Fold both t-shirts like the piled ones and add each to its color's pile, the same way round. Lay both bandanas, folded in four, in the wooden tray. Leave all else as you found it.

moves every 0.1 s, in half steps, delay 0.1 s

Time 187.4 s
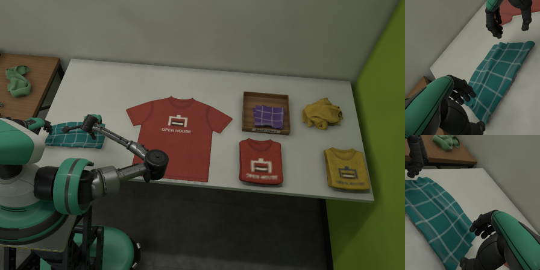C555 R380847488500600500472499596052t515513624i521580625m504580625r488581621l472582610e461806422 L324848483500600500455500411048t515485625i521422625m504422625r487421621l473419609e233808429

R507528484500532500500 L498524509500470502500
R505532487500524500500 L498530509500478502500
R504536489500514498500e496510499 L498536509500486500500
R501540494500506498500 L499538506500494500500
R499538496 L501538504
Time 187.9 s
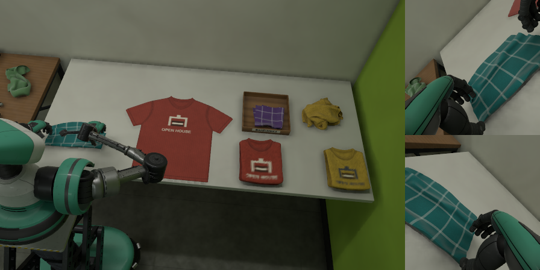C555 R382854484500600500494500600052t515513624i521580625m504580625r488581621l472582610e460810421 L323854485500600500476500403048t515485625i521422625m504422625r487421621l473419609e237814430

R500536498 L500534502
R502530498 L501528504
R500524500 L500522502e500500500
R500516500 L500518500
R500508500
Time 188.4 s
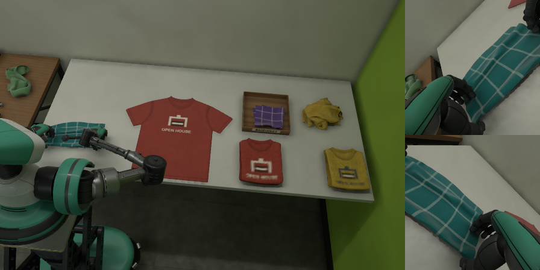C555 R382863483500600500495500600052t515513624i521580625m504580625r488581621l472582610e459812420 L323862486500600500477500403048t515485625i521422625m504422625r487421621l473419609e238816429

hold
hold
hold
Rt500505500i500495500m500495500r500495500l500497500 Lt500495500i500505500m500505500r500505500l500505500
hold
Rt500505500i500495500r500495500l500497500 Lt500495500i500505500m500505500r500505500l500504500
